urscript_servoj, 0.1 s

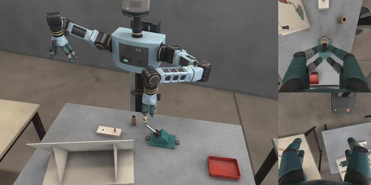R joints 152 70 -116 107 -60 115 129, 363 -333 326, 0 0 -100, 0 100 0, 112, tips 19 -66 131, 19 66 131, -19 66 131, -19 -66 131. L joints 104 49 -87 94 -80 103 -126, 493 233 206, 0 0 -100, -99 -15 0, 12, tips 18 14 131, 19 -14 131, -19 -13 131, -19 13 131. Torso joints 670. Base. Camera 1244 455 972, -73 -27 -63, -35 94 1
servoj([2.6567, 1.2187, -2.0303, 1.8749, -1.0503, 2.0061, 2.2583]) # right
rq_move(0) # right
set_thumb([0.019, -0.066, 0.131]) # right
set_index([0.019, 0.066, 0.131]) # right
set_middle([-0.019, 0.066, 0.131]) # right
set_ring([-0.019, -0.066, 0.131]) # right
servoj([1.8084, 0.8605, -1.5194, 1.6329, -1.3943, 1.7893, -2.1943]) # left
rq_move(229) # left
set_thumb([0.018, 0.014, 0.131]) # left
set_index([0.019, -0.014, 0.131]) # left
set_middle([-0.019, -0.013, 0.131]) # left
set_ring([-0.019, 0.013, 0.131]) # left
set_torso([0.670])
set_base([0.000, 0.000, 0.0000])

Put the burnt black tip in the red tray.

servoj([1.7877, 0.8422, -1.4956, 1.5994, -1.4136, 1.7990, -2.5909]) # left
rq_move(250) # left
set_thumb([0.018, 0.008, 0.131]) # left
set_index([0.019, -0.009, 0.131]) # left
set_middle([-0.019, -0.008, 0.131]) # left
set_ring([-0.019, 0.007, 0.131]) # left
set_base([0.000, 0.000, -0.0001])
